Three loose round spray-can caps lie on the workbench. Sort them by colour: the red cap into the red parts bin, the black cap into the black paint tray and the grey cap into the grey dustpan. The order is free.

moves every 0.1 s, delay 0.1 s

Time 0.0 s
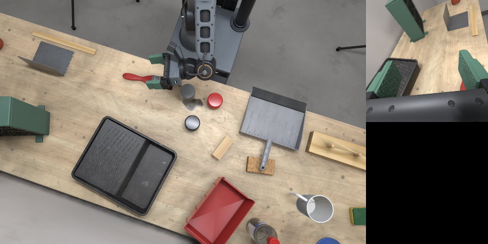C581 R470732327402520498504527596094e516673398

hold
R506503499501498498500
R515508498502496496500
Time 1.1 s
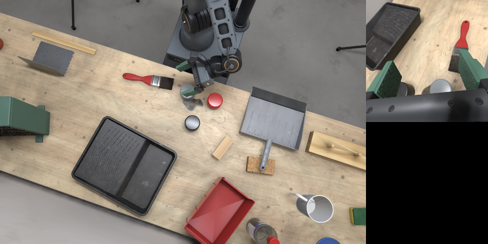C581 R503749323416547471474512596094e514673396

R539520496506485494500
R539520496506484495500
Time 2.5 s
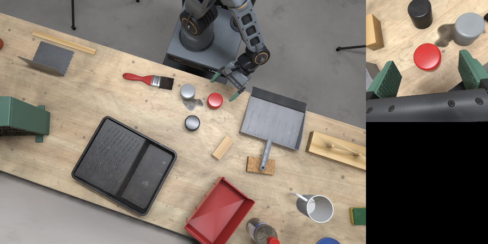C581 R539767320443562446432500573094e524674385

R495524493
R493529490501499499500
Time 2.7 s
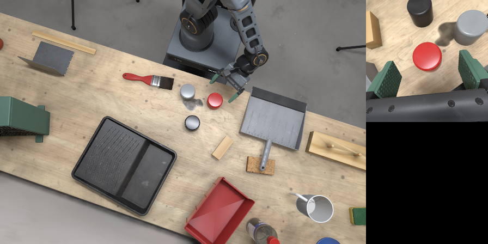C581 R537773319443563447431500573094e527675381

R491528489
R489523489499499501500
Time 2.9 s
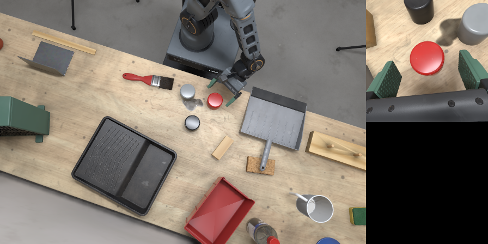C581 R535779316444563446431500572094e531676376

R489518489
R491513491498500501500
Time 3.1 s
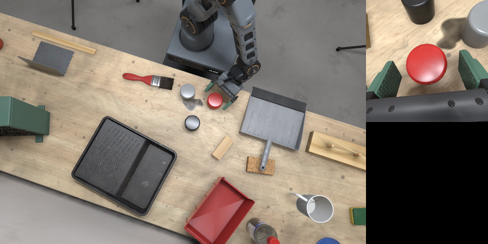C581 R534782314444562446430500572094e533677374

R493509493498500501500
R496505496499500501500
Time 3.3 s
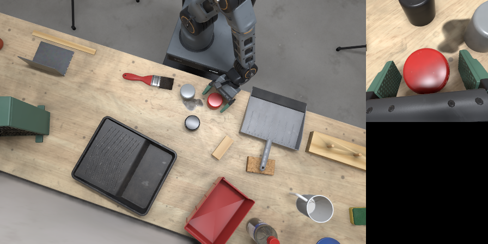C581 R531786312443561445431500572094e535679369

hold
hold
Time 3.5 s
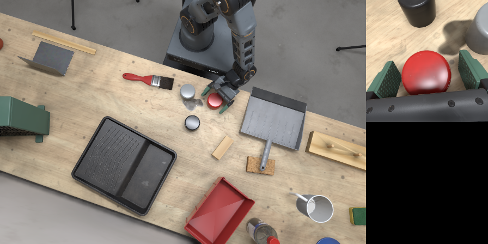C581 R531786312443561445431500572094e536679368

R500499500500500500465
hold
R500500500
hold
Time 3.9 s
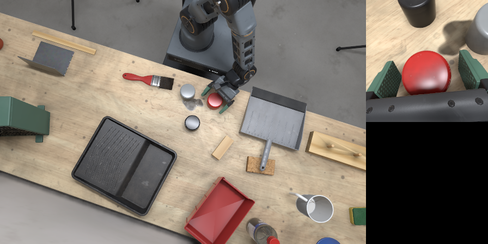C581 R531786312443561445431500572094e536679368

hold
hold
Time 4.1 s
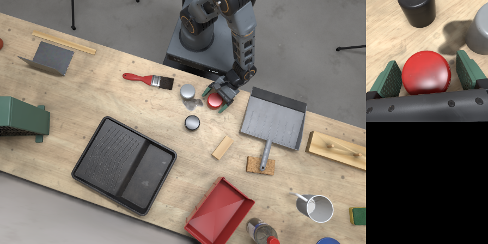C581 R531786312443561445431500572078e536679368

hold
hold
